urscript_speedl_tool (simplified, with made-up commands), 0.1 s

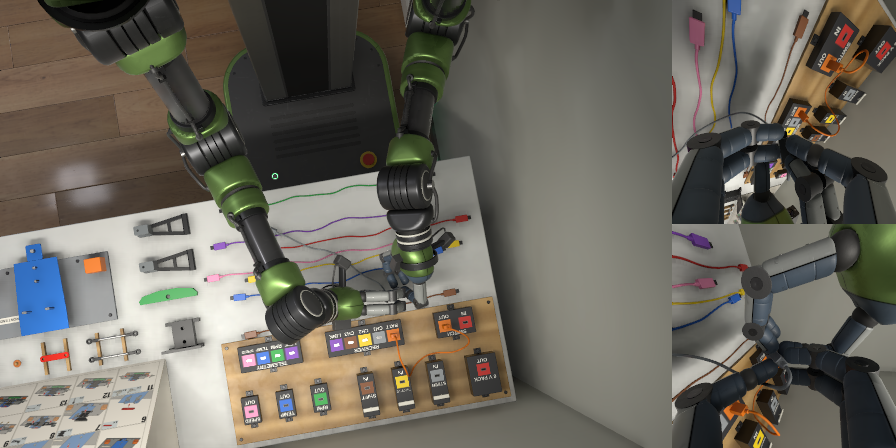R 121 1276 -35, 93 36 8, 36 -93 -9, 5, tips 0 -15 130, 12 8 131, -12 7 131. L 123 1287 -20, -11 86 -49, 45 -40 -80, 3, tips 0 11 129, 12 -9 130, -12 -10 130. Base. Camera 1401, 0 100 8, 100 0 0

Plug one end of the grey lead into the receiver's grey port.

right: speedl(in_tool([0.000, 0.000, 0.000, 0.00, 0.00, 0.00]), a=5)
right: rq_move(253)
right: set_thumb([0.000, 0.000, 0.000])
right: set_index([0.000, -0.017, 0.001])
right: set_middle([0.000, -0.015, 0.000])
left: speedl(in_tool([0.000, 0.000, 0.000, 0.00, 0.00, 0.00]), a=5)
left: rq_move(254)
left: set_thumb([0.000, 0.000, 0.000])
left: set_index([0.000, 0.000, 0.000])
left: set_middle([0.000, 0.000, 0.000])
set_base([0.000, 0.000, 0.00])
